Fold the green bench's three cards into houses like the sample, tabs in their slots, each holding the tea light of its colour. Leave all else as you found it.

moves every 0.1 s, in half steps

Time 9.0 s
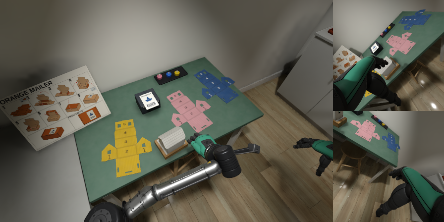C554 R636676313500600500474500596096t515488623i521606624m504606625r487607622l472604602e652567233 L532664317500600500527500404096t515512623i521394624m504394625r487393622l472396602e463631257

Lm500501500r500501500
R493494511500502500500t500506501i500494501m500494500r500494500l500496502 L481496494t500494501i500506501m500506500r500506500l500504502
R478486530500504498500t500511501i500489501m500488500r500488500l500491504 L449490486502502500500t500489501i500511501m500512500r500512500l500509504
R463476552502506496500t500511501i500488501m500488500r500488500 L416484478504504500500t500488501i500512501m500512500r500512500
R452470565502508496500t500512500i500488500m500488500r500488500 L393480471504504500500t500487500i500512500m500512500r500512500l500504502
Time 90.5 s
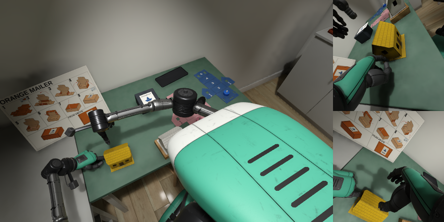C554 R429679347506599487461514591070t516504624i521590625m504590625r487590622l473588609e516642362 L409719324503600503433504426000t532422594i529389621m505460564r490462559l478462555e433664237

R498500504
L500504498i500502501
hold
R502502496
R508518485494500497500
R514536471487500494500 Li500502501
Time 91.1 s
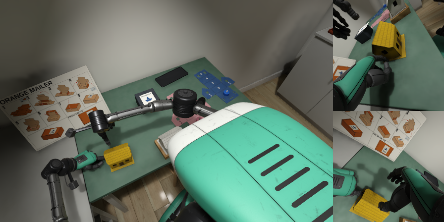C554 R430682345507599484462517591070t516504624i521590625m504590625r487590622l473588609e515643361 L409719324503600504433505426000t532422594i529389621m505460564r490462559l478462555e433665237

R515548464481500492500 Li500503501
R512552465481500492500
R509558479481500492500
R505560493481500494500
R500556502485500494500e506518497 Li501503501
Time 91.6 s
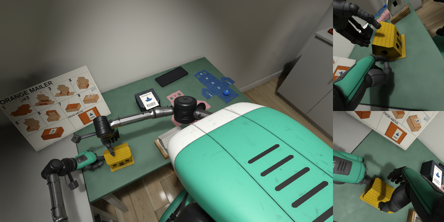C554 R433696339514594468463535586070t516504624i521590625m504590625r487590622l473588609e517651359 L409719324503600504433505425000t532422594i529390621m505460564r490462559l478462555e433665237

R500546504490500497500 L501502494500500500500
R500532498498500500500 L497488471505500495500
R503520492504500502500 L497474445511500489500
R506510485510500503500 L502470422518500486500i499500500
R508508483513500506500 L511478409518502482500i499498500
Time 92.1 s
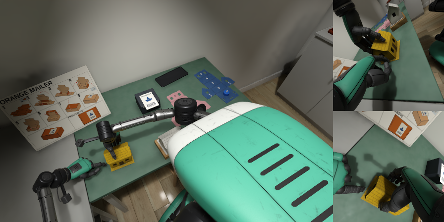C554 R433702337513594470463533587071t515504624i521590625m504590625r487590622l473588609e517654359 L409714313510599513434516426000t532422594i529392622m505460564r490462559l478462555e433665227

R508506487511500505500 L523482408516508484500e511492411
R503502494 L534478418514514486500e512484423
R500498502493500495500 L553474446509518489500e512486439
R498494504481500492500 L569472476505516493500i500500499
R497494508475500489500 L575480509
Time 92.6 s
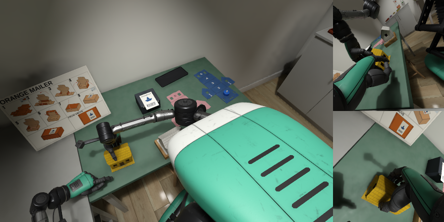C554 R434702336515593465464538585071t515504624i521590625m504590625r487590622l473588609e517654359 L422708299521596519429529436000t532422594i529391622m505460564r490462559l478462555e436662209

R497492508477500491500 L567486530500498500500
R499494506487500494500 L550506538496486501500
L530522534493478505500
L510530530496484503500
L497530524
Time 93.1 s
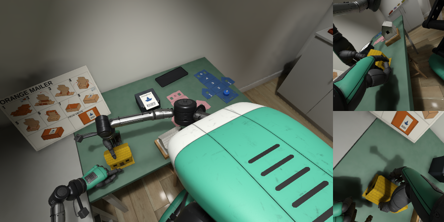C554 R434701337518589458465546582071t515504624i521590625m504590625r487590622l473588609e517654358 L431712307517597518435525428000t532422594i529390621m505460564r490462559l478462555e438664208

L491526523500498500500
R500500500 L491520521
L491512521
L492506519
L492500519
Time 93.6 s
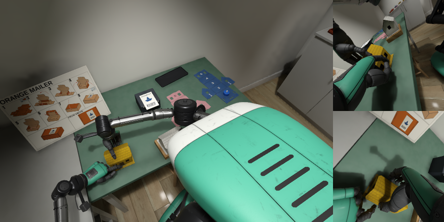C554 R434701337518589458465545582071t515504624i521590625m504590625r487590622l473588609e517654358 L428716312517597518436525427000t532422594i529390621m505460564r490462559l478462555e438667214

L492498517
L494500517
L494500515
Li500501501
hold
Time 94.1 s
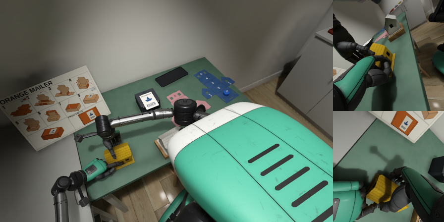C554 R434701337518589458465545582072t515504624i521591625m504591625r487590622l473588609e517654358 L427716316517597518435525428000t532422594i530391622m505460564r490462559l478462555e437668218

Rm500498500 L500500502i498500500
Ri500498501 Li498499500
hold
R503504494509500505500i500497501m500497500 L500502502
R505508489519500508500 L500504504i497499500
R506512487525500511500 L500508502
R505512489523500509500i500497500m500496500 L500510502i496499499
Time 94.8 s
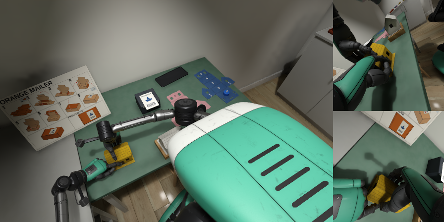C554 R434702337513594469463534587072t515504624i521590626m504591625r487591621l473588609e518655359 L427717316517597518435525428000t532422594i531390622m505460564r490462559l478462555e437669219

R503512490519500508500 L498512502i496499499
R503512492515500506500i500497500 L498510500i495499499
R503512492513500506500 L500512498i495499500
R503512492511500505500r500499500 L500510498
R503512494510500503500t499503501i500497500m500496501 L500508498i496500500
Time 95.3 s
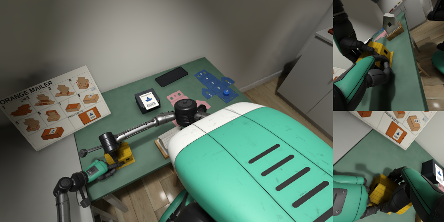C554 R434704336507598483461518590074t515502624i521590625m504591625r487591621l473588609e518655359 L427719316517597518435525428000t532422594i529390621m505460564r490462559l478462555e438670219

R502514498506500503500r500498500 L498504500
R500514498504500500500t500505501i500496500m501495500 L495502505i497499500
Rt501507501i500498500m500499500r500499500l499499500 L495500511
Ri500499500l499498500 L495498511
R502510496i500499500m500499500l499500500 L495498509
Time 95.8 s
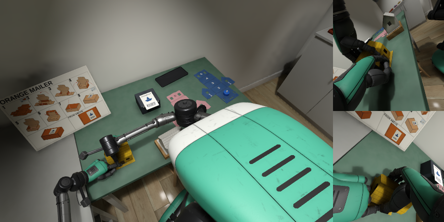C554 R434705336506599486461515591077t514499624i521590625m504591626r487591621l473587610e518655358 L427720316517597518435525428000t532422594i529391622m505460564r490462559l478462555e438670220

Rr500499500l499504499
hold
Li495497499
hold
Li495497498
R502512496502500500500 L500500498
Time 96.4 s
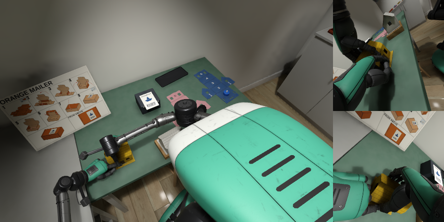C554 R434705336506599486461515591077t514500624i521592625m504593625r487593621l472591609e518656358 L427720317517597518435525428000t532422594i530391622m505460564r490462559l478462555e438670220

R502514496504500502500 L503500492i495496498
L503498494i495497499e498492486
R500514496e498498500
Rt503507501 L497498508
L494498513
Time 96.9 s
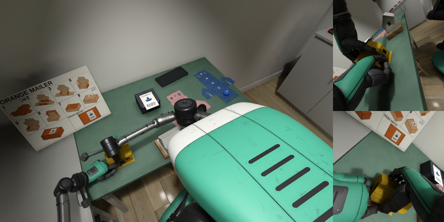C554 R434706336505599488461513591078t513499624i521592625m504593625r487593621l472591609e518655359 L427720316517597518435524428000t532422594i526390621m505460564r490462559l478462555e437669219

Rr500498501 L494498513i499498499
Rm499497500
Rr500498501 Li497497499
Rr500499500
R502510496500502500500 L500498504i497496499
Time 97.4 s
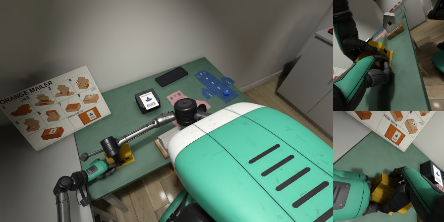C554 R434706336505599488461512591078t513500624i521593625m503594625r487594621l472591609e518655359 L426720317517597518435525428000t532422594i529391622m505460564r490462559l478462555e437669220

R503512494504502500500m500496500r500499500 L502498496
R503514494506500501500 L505498491i496496498
Li497496498
hold
R500508498500502502500 L497498508
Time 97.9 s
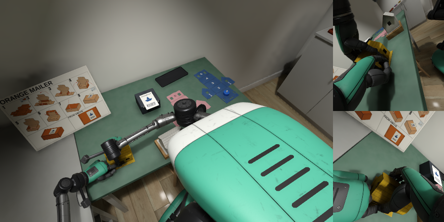C554 R434707336504600491460510591079t513499624i521593625m503593625r487594621l472591608e518655358 L427720315516597518435524428000t532422594i526391622m505460564r490462559l478462555e437669218

L494498515i500495498
Li500495498
hold
hold
R501510494504500500500 L504498499i498494497
R501514492508500503500 L507498493
